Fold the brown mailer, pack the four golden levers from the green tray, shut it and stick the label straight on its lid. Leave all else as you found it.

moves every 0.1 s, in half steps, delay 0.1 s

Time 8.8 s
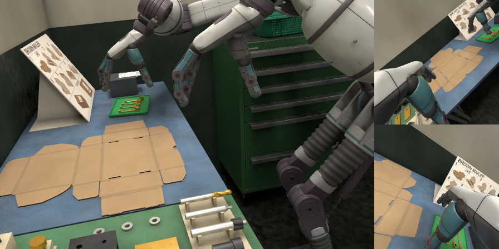C522 R446569511500600500400500503119t521486652i530630654m506630655e490533623 L510552413500600500600500496119t521514652i530370654m506370654e619568379

hold
B498501500
B492505501
B484510502
B476516502
B468521503
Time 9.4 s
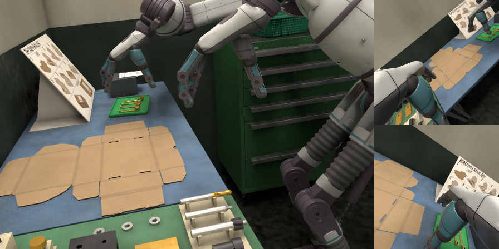C522 R450569508500600500400500503119t521486652i530630654m506630655e492533621 L514552410500600500600500496119t521513652i530370654m506370654e622568377

B461525503
B456529504
B451532504
B447534505
B444536505
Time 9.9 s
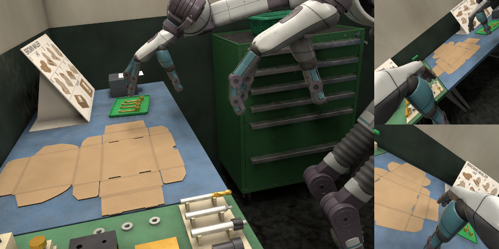C522 R472569490500600500400500501119t521486652i530630654m506630655e512533605 L538552393500600500600500497119t521513652i530370654m506370654e645568363

B442537506
B441537506
B442537505
B445536505
B448534505
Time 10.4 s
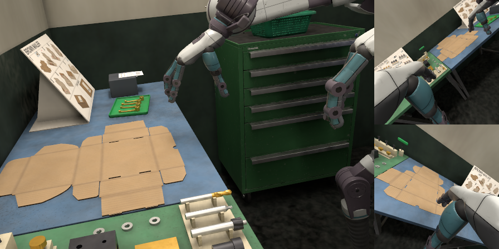C522 R504568466500600500400500499119t521486652i530630654m506630655e540533582 L571552371500600500600500499119t521514652i530370654m506370654e678568343

B451531505
B456528504
B462525503
B469520502
B476515502
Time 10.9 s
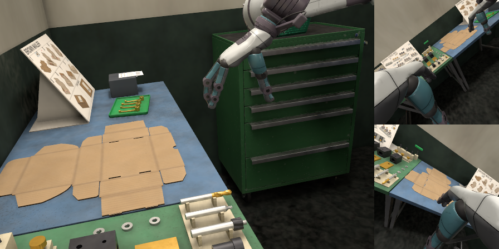C522 R528568449499600500400499498119t521486652i530630654m506630655e564533564 L597552354499600500600501501119t521514652i530370654m506370654e705568328

B484510502
B493505501
hold
hold
hold
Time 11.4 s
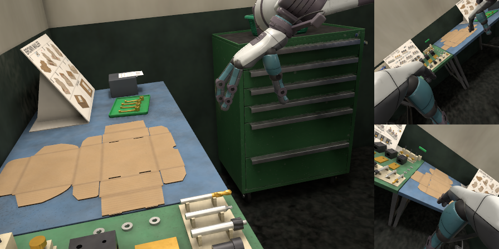C522 R534568445500600500400500497119t521486652i530630654m506630655e571533559 L602552350499600500600501501119t521514652i530370654m506370654e714568323

hold
hold
hold
hold
hold
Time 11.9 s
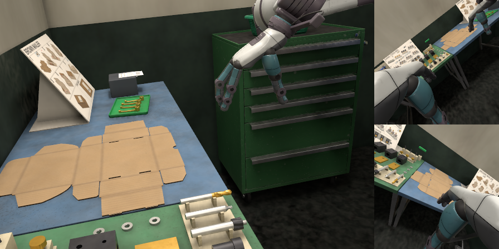C522 R534568445500600500400500497119t521486652i530630654m506630655e571533559 L602552350500600500600500501119t521514652i530370654m506370654e713568323

hold
hold
hold
hold
L497502501
L494502504503500499500
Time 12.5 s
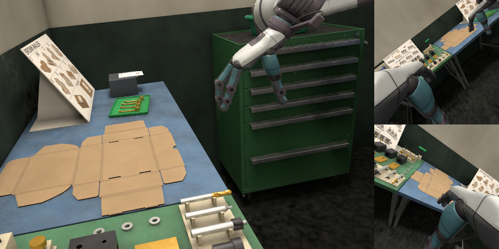C522 R533568445500600500400500497119t521486652i530630654m506630655e571533559 L602552351500600500600500501119t521513652i530370654m506370654e713568323

L491502505505500498500e490506498
L489504506507500499500e485508500
L486506507507498499500e485508500
L484506509509498499500e483506500
L482506512510500497500e481508499
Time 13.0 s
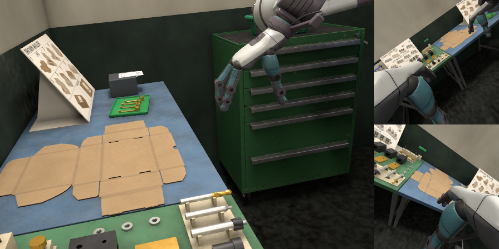C522 R533569445500600500400500497119t521486652i530630654m506630655e571533559 L600553352501600504600499502119t521514652i530370654m506370654e710569323

L480506513512500498500e477508499
L477506514512500496500e475508498
L476508516512498496500e472508500
L473506519512498496500e468508500
L470508520515500495500e466510499
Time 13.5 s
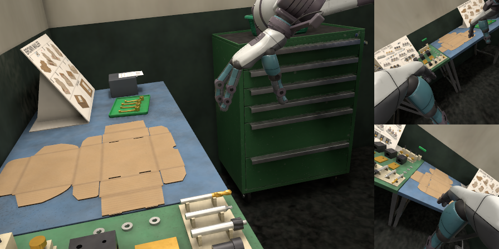C522 R533568445500600500400500497119t521486652i530630654m506630655e571533559 L595554356504599515600496502119t521514652i530370654m506370654e704570322

L468506521517500494500e464508498
L467508523516498493500e461508500
L465506523516498493500e459508501
L462506524516498493500e456510502
L460506525516498493500e456506502
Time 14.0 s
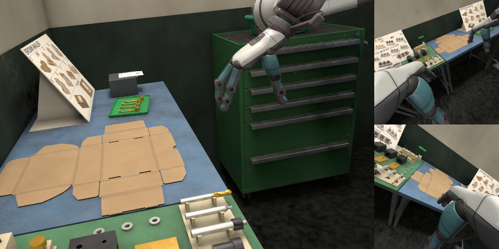C522 R533568445500600500400500497119t521486652i530630654m506630655e571533559 L586556363510595528599489502119t521513652i530370654m506370654e694571322

L455508525516496493500e456506502
L452508524516494493500e454506503
L449508525515494495500e451506504
L446506526513496494500e448504505
L444506527514494493500e446504506
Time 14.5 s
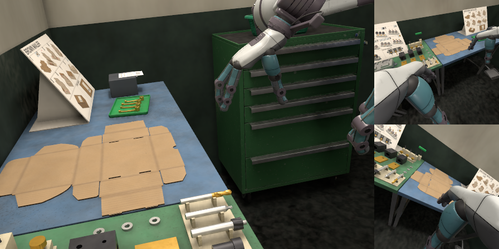C522 R533569445500600500400500497119t521486652i530630654m506630655e571533559 L575558370515590542598482503119t521514652i530370654m506370654e681572322

L439506527516492493500e445504508
L438508531516490491500e444504510
L435506532516488491500e444502512
L433506533519486490500e445502512
L429508536520484489500e443502514
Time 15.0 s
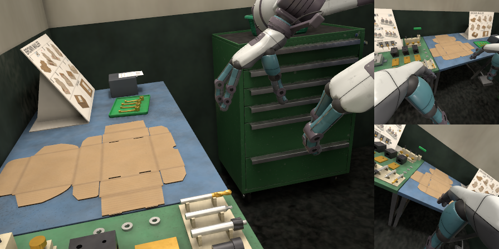C522 R533568445500600500400500497119t521486652i530630654m506630655e571533559 L559559378519582554596473507119t521514652i530370654m506370654e665572324

L429506538518484488500e440498515
L428504540516484487500e440494515
L427504542516482487500e442492515
L429504543516482487500e442490515
L430502541513482488500e443486514
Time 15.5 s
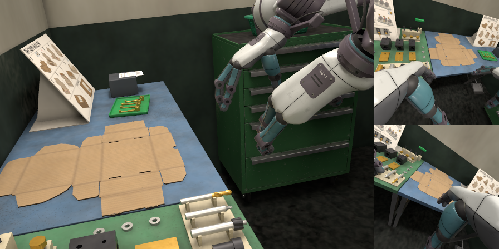C522 R533569445500600500400500497119t521486652i530630654m506630655e571533559 L540560389520569569590459515119t521514652i530370654m506370654e649570328

L430502541512482487500e443480514
L430500541510482487500e443476514
L432500540508482486500e443474514
L435500538507482488500e445472514
L436498535505482487500e447470513
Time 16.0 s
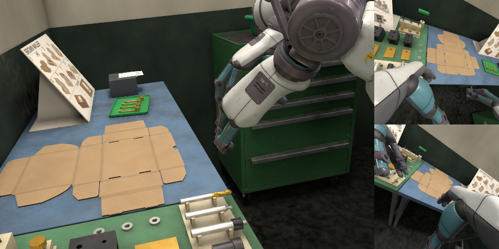C522 R533569445500600500400500497119t521486652i530630654m506630655e571533559 L522560400518559579580445522119t521514652i530370654m506370654e633565332

L438496531505482487500e450466512
L439498529503480488500e452464513
L439496527502480490500e454462512
L443496524500480489500e456460513
L445496519500480489500e459460511
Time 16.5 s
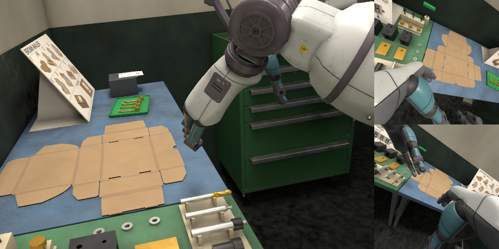C522 R533568445500600500400500497119t521486652i530630654m506630655e571533559 L505559409512554584569435532119t521514652i530370654m506370654e619555336

L448492516499480491500e461458510
L450494512499480491500e463460511
L451490508499480493500e465458512
L455490505496482494500e468458511
L458490502496482494500e470458510
